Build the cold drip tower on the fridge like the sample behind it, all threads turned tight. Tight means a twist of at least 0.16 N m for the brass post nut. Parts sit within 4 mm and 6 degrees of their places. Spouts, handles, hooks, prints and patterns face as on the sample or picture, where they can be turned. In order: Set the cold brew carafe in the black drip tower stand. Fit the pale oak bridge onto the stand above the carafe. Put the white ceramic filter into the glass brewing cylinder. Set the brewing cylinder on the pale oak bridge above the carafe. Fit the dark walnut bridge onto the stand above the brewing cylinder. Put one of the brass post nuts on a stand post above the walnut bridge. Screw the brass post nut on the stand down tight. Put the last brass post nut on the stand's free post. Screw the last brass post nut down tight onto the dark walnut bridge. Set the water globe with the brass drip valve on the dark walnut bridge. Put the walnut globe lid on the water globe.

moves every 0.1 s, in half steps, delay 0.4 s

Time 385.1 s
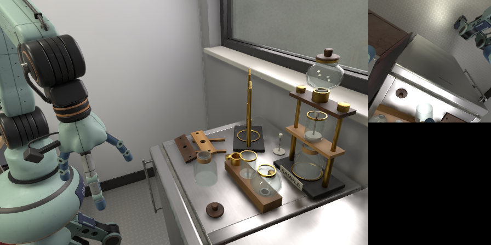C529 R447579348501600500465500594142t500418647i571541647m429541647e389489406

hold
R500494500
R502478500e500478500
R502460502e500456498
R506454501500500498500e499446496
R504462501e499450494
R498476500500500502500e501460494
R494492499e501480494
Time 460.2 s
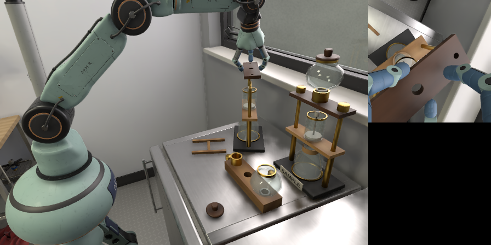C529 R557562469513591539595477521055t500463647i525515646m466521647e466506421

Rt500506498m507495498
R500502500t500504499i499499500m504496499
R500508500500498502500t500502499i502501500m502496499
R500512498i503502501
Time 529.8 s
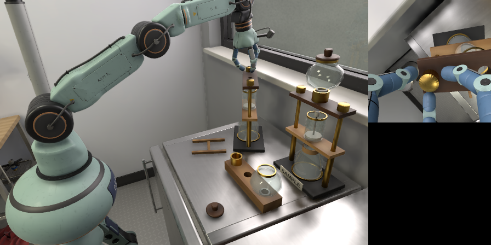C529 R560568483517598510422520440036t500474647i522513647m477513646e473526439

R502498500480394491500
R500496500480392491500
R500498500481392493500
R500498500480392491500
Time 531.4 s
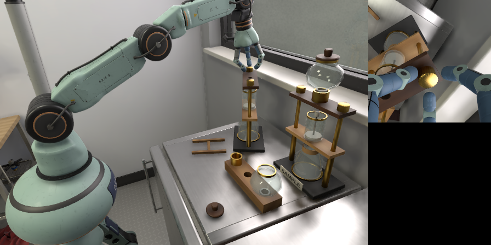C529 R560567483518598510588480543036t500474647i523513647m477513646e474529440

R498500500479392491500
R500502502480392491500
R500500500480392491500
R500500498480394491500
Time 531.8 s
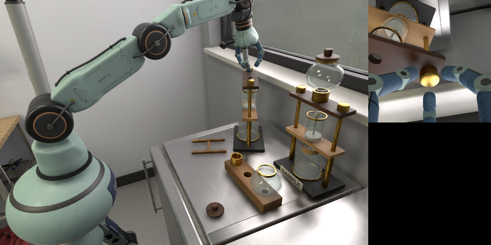C529 R560567483518598510526486595036t500474647i523513647m477513646e473527440

R500502500480394491500
R500504500479392491500
R498504500479392491500t500506500i495497500m504498500
R500502500480392491500
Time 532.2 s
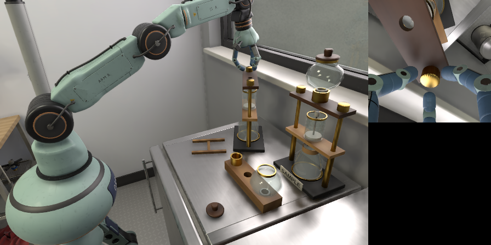C529 R560567483518598510447501585036t500474647i523513647m477513646e473527440

R500502498483400492500t500506500i495497500m504498500
R500502498489438495500t500506500i495497500m504498500
R500500500496478499500t500501499i495497499m504498500
R500500502t500501499i495497499m504498500
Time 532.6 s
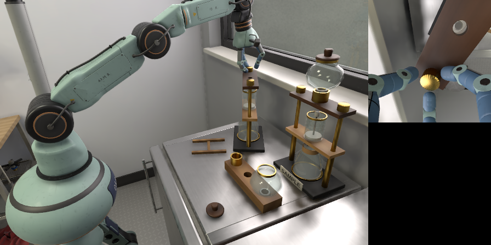C529 R560568483518598509403516519032t500477647i521512647m479512647e473527440

Rt500504498i497498498m503499498
Rt500509497i492496496m506496496
R500502500502508500500t500512495i487493493m511494494
R500500500508544503500t500512495i486492493m512493494
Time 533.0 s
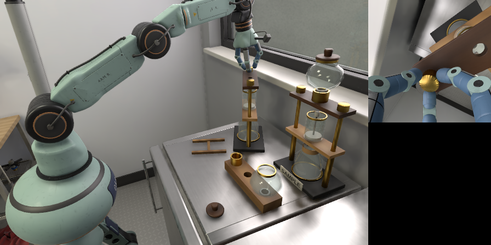C529 R560568483517598509404519480024t500480647i516509647m482510647e473527440

R498498500515586508500
R500500502520604509500
R500500502520608509500m511492495
R500500502520608509500
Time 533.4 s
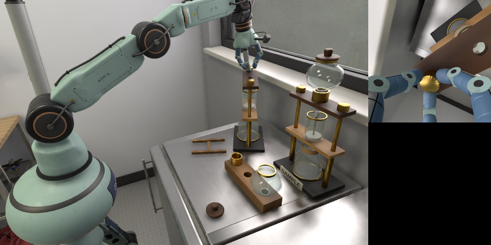C529 R560569483518598509403519487021t500482646i516509646m483510646e473526440

R501500504520610509500
R500500502520608509500
R502502502519606507500t500510496i485495493m510491494
R502502502521608507500
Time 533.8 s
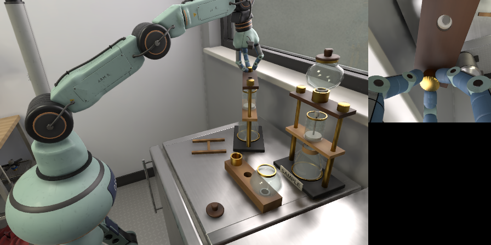C529 R560569483517598509421508561021t500482646i516508647m484511646e473527440

R502500502521606509500
R502500502521606509500
R504500501520608509500
R502498502520608509500
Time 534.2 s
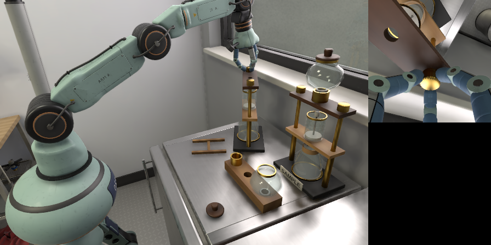C529 R560569483518598509492493599021t500482646i517508647m484510647e473528440

R504500501519606507500
R504500499521608507500
R504500499521610507500
R504500499521608509500i485492492m511495494
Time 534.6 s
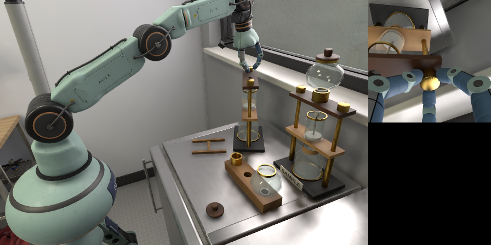C529 R560569483517598509567482572021t500482646i516509647m483509646e474528440

R504500499520606509500
R504500497519608507500
R502500500519608507500
R502500498521608507500
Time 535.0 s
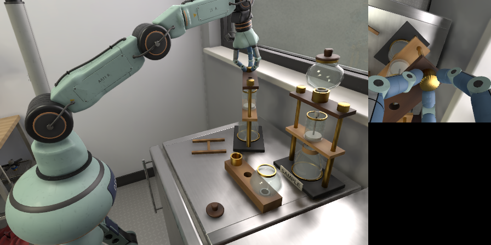C529 R560569483517598509598484488021t500482647i516510647m483508646e474528440

R502500498521608507500i485492492m510496496
R502498500520606509500
R502498500520608509500
R502500500519608507500
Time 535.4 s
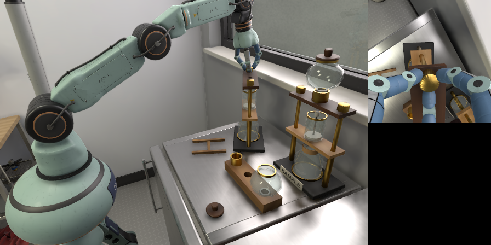C529 R560569483517598509565495425021t500481647i516509647m484508645e473528440

R500500500519608507500
R502500500519606507500
R502500500519600507500t500509496i489495494m507497497
R500500500513560504500t500503499i496498499m503499499
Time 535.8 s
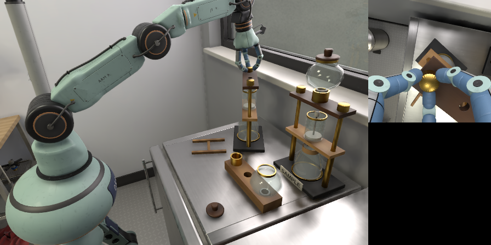C529 R560569483517598509489511401021t500481647i516508647m484508645e473527440

R500498500504522501500t500499500i501501501m499500500
Rt500496500i503502501m498501500
Rt500495500i504503500m496502500
R500500500t500493499i507505499m493504500
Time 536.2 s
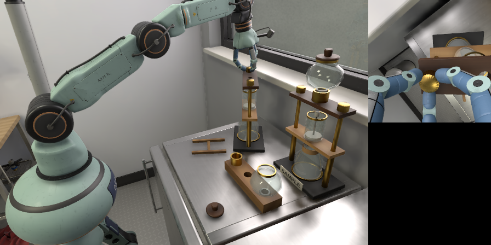C529 R560569483518598509425519437021t500481647i516508646m483509645e473526440

Rt500496499i505504499
Ri503502500m498501501
Rm501500501
hold
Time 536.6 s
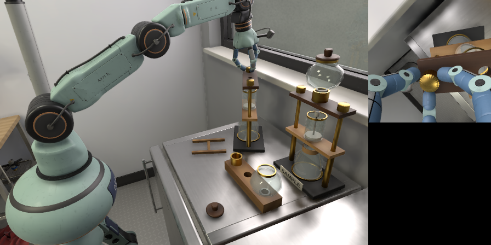C529 R560569483518598509422520440029t500477647i519510647m480511645e473526440

Ri499500500
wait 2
R500498500493456497500
R500498500485414494500
R502498498480398491500
R502498500480396491500
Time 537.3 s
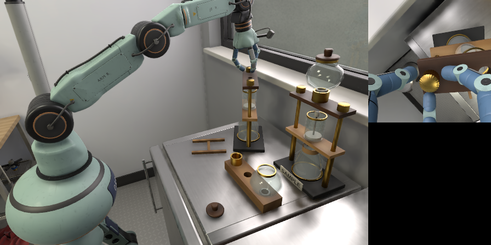C529 R560569483518598509422520440036t500474646i523513647m478513647e473526440

R500496500483398492500
R500498500483396492500
R502498500480396491500
R502500500480396491500
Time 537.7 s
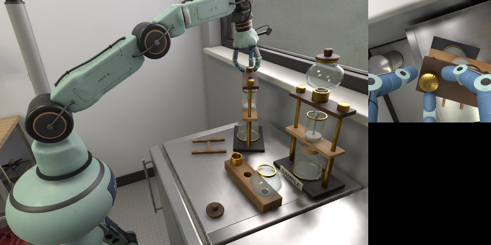C529 R560568483518598509464515408036t500474646i522513647m478513647e473526440

R500502500480396491500
R500500500481398493500
R500498500483398492500
R502502502483396492500
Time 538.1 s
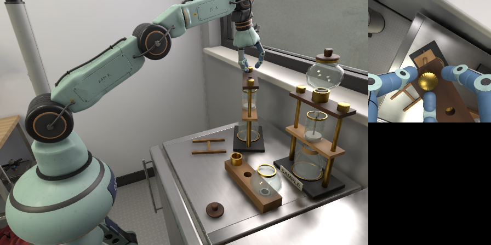C529 R560568483518598509540502408036t500474646i522513647m478513647e474528440

R500498500480398491500
R498502502480396491500
R498500502481398493500
R500500500480398491500
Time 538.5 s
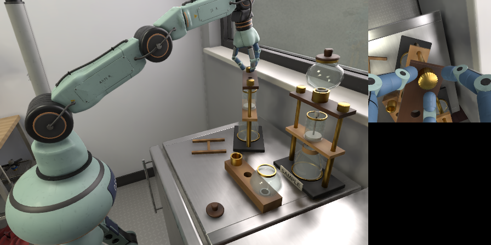C529 R560568483517598509593487465036t500474646i522513647m478513647e474529440

R500502500482398490500
R498496500483396492500
R500500500481396493500
R500502500480398491500
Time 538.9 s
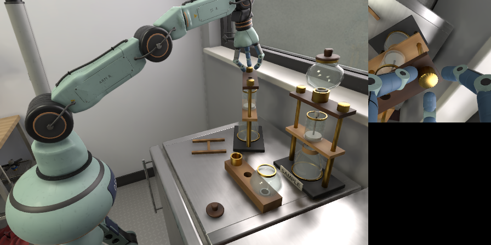C529 R560568483517598509584480551036t500474646i522513647m478513647e474529440

R498500500480396491500
R498500500480396491500
R500504500480398491500
R500502500480398491500t500505500i495497500m504498500
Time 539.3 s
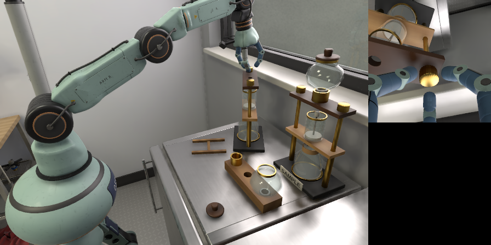C529 R560568483517598510531485594036t500474646i522513647m478513647e474530440

R498502500481396493500
R500504500483404492500i495497500m504498500
R500502500489440495500t500505500i495497500m504497500
R500500498t500505500i499499499m504497500
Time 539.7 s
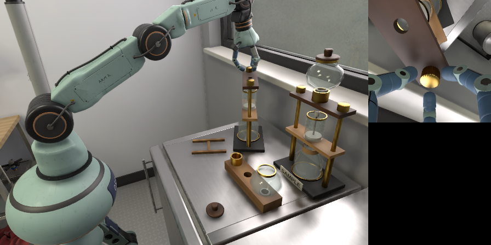C529 R560568483518598509455500589036t500474646i522513647m478513647e473527440

Rm504497500
Rt500501499i497498498m502499499
Rt500504498i491495497m506496497
R500502500502506500500t500507497i488493496m510495495
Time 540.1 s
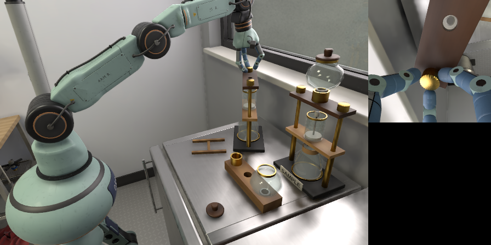C529 R560568483517598509410512542026t500479646i518511647m482511647e473527440

R500500500508540503500t500507497i489494496m509495495
R500500502513576506500i490495496
R502500502515592508500t500507497m510494495
R502500502517596508500t500508497i489494495m511494495
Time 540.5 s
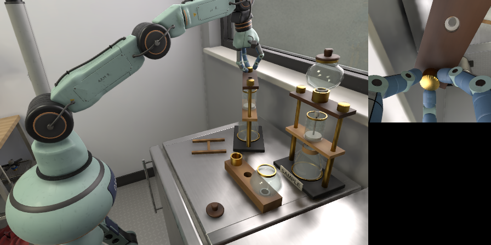C529 R560569483517598509410512542023t500481646i517510647m483510647e473527440

R502502502519594507500i487494494m512493494
R502502502517594508500t500509496i486494493
R502500502517596508500i485494493
R502502502517594508500m511492494
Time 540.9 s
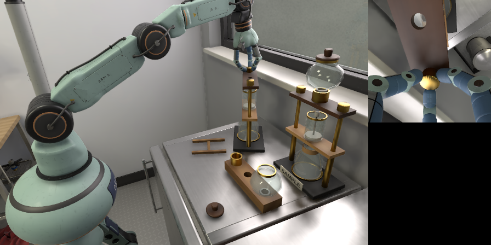C529 R560569483518598509447502584022t500481646i517509647m484510646e473527440

R502500500519596507500
R502500500519594507500
R502500502519596507500
R502500502517596508500i484496493
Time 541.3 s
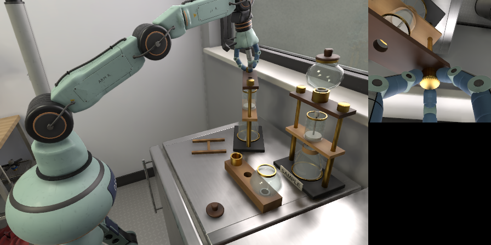C529 R560569483518598509516488598021t500481646i517509647m485510646e473528440

R502500502517594508500
R502500500517594508500i484498493m508490494
R500498500519596507500m506489495
R500498500517590508500
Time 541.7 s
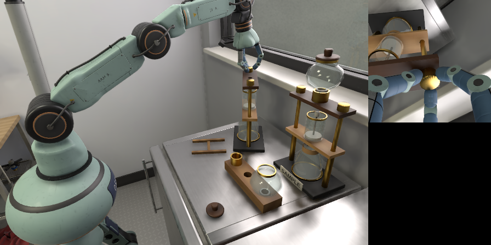C529 R560569483518598509578480560021t500481646i518507647m486511646e473527440

R500500502511556505500m505488496
R502500500504522501500
Ri487496495m506486495
R500500500
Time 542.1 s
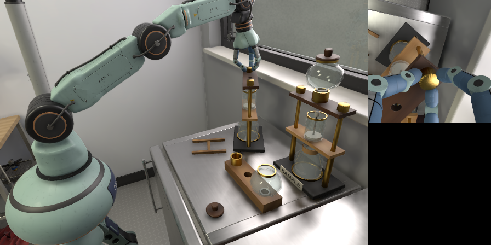C529 R560569483517598509598484485021t500480646i516509647m487511646e473528440

Rt500513494i486494493m507485493
R500502500t500517492i482492490m511483490
R500506500m511482490
R500506500m513485490
R500506500500502500500i482491490
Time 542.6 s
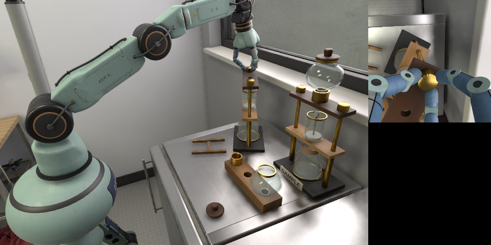C529 R560569483518598509596485476021t500480647i515509647m486510646e474528440

R500506500500508502500
R500506500502514502500
R500506500502516502500
R500504500502518502500t500515493i483489489
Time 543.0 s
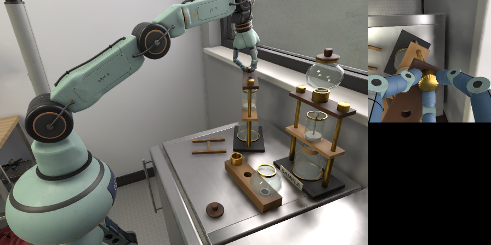C529 R560569483518598510596485476020t500481646i514510646m484508646e473527440

R502504500502518502500
R502506500504518501500
R502506500504518501500
R500506502502518502500i480492489
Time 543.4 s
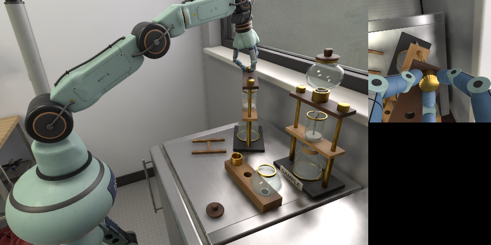C529 R560569483518598509593486467020t500481646i515510647m485508646e473527440

hold
R502504502m511484491
R502504502500502500500
hold
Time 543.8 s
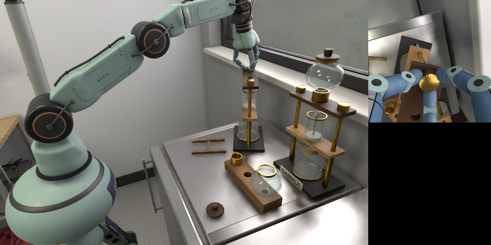C529 R560569483517598510589489455020t500481646i517508646m486509645e473526439

R502504502500500500500
R502504502498490498500
R502504502496478499500t500512495i484494493m510491494
R502504502496476499500t500504498i494498498m503496498
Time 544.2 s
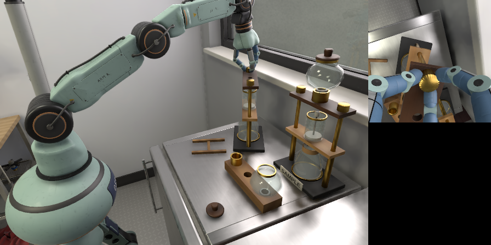C529 R560569483518598510587489453020t500481646i517508646m486509645e473527440

R502502502496480499500t500499500i502500500m500501500
R502498500498488498500t500497500i504500500m498502500
R500496500t500495500i505501500m497503500
Rt500493500i507504500m494504500
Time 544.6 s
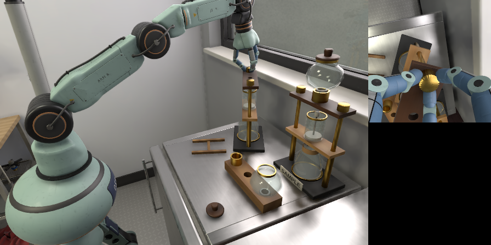C529 R560569483517598510592487463020t500481646i516509646m485509645e473527440

Ri505504500
Rt500497501i503503500m495502501
hold
R500498500
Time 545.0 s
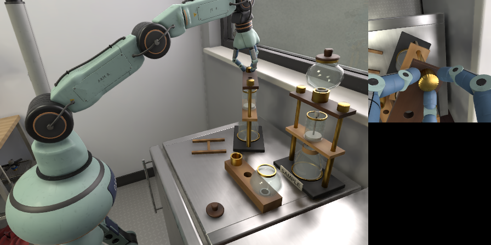C529 R560569483518598510594486470028t500477646i520510647m483511646e473527440

R500488500
R500474498500498498500t500495500i505503500m494503500
R498460488499492494500t500483500i515509500m484509500
R496448470499484494500t500472500i525515500m475515500
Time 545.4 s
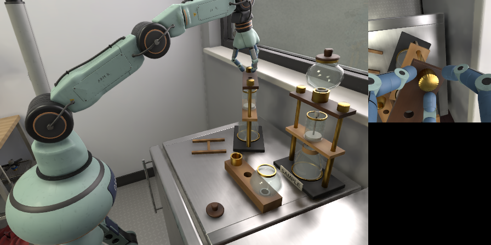C529 R560569483518598510594486470038t500472647i524513647m477513646e473526440

R491458439496478499500t500472500i524515500m475514500
R492478412492472503500t500482499
R490492398490470503500
R487502397492472501500
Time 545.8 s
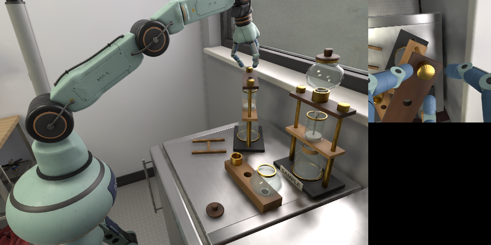C529 R560562481520597510595483474057t500463647i531518647m469518647e472525439

R485510397494476499500m499501500
R485514397494476499500i501500500
R487516395494476501500
R488518399496476501500
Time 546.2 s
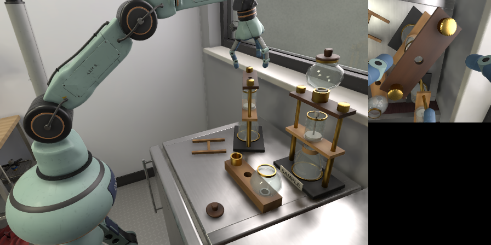C529 R558558462517598509598483495103t500440647i551530647m448530647e467511429

R488522399496476499500
R488524401494476499500
R488526401494476499500
R488530403494476499500
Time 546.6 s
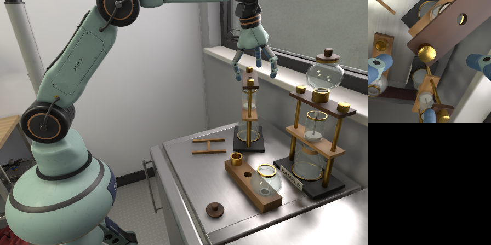C529 R555562436517598509597482517105t500440646i552530647m448530647e459498415

R486538403494474499500
R487544405494474499500
R489552409494474499500
R490560415494472499500
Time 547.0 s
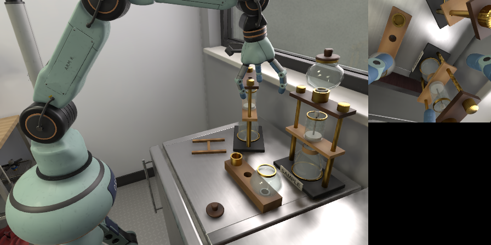C529 R553566417517598508593481533105t500440646i552530647m448530647e457495408

R491570422494470499500
R493576434494472499500
R493584449494472499500
R494592460494472499500
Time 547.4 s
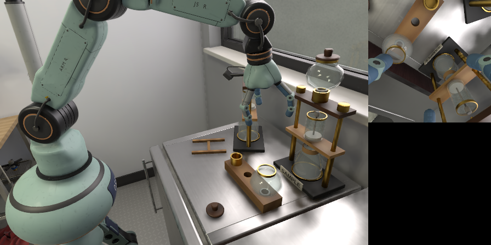C529 R550577396517598508584482552105t500440646i552530647m448530647e456494400

R497582476496478499500
R498570488496482499500
R497550494496488499500
R498532498
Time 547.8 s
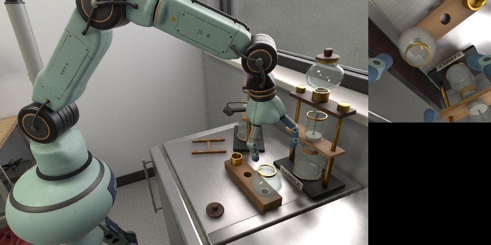C529 R549595382516598507570484570105t500440646i552530647m448530647e460498394

R500512500
R500504500500500500500
R500500500
hold
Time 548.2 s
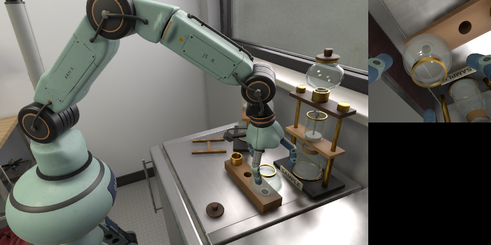C529 R548609380516599506561485578105t500440646i552530647m448530647e465503392

R500500500
R500510502
R500522502
R498536502502500500500
R498546502
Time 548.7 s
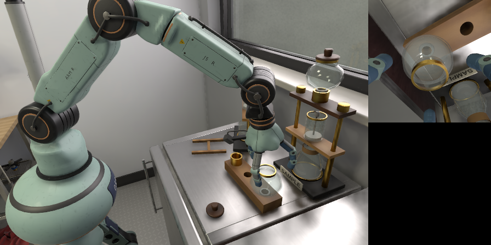C529 R549610380516599506561485578105t500440646i552530647m448530647e466504391

R500544500
R500538500t500505500i496498500m504498500
R500528500
R500520500t500505500
